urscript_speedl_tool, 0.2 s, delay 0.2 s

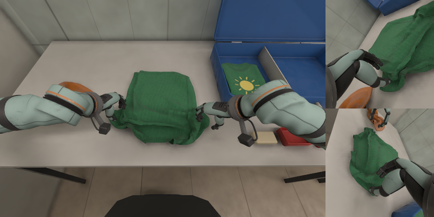R 143 412 217, 2 100 -2, -77 3 64, 36, tips 13 15 104, 18 64 105, 3 64 105. L -150 412 256, 1 100 4, -37 4 -93, 36, tips 13 -15 105, 18 -64 105, 3 -64 105. Base. Head 0 44. Camera 497, 0 83 55, 100 0 0

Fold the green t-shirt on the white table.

speedl(in_tool([-0.034, -0.018, -0.023, 0.05, 0.02, -0.01]), a=5) # right
rq_move(139) # right
set_thumb([0.000, 0.000, 0.000]) # right
set_index([0.000, 0.000, 0.000]) # right
set_middle([0.000, 0.000, 0.000]) # right
speedl(in_tool([-0.028, 0.008, -0.024, -0.05, -0.01, 0.06]), a=5) # left
rq_move(139) # left
set_thumb([0.000, 0.000, 0.000]) # left
set_index([0.000, 0.000, 0.000]) # left
set_middle([0.000, 0.000, 0.000]) # left
set_base([0.000, 0.000, 0.00])
set_head([0.00, 0.00])
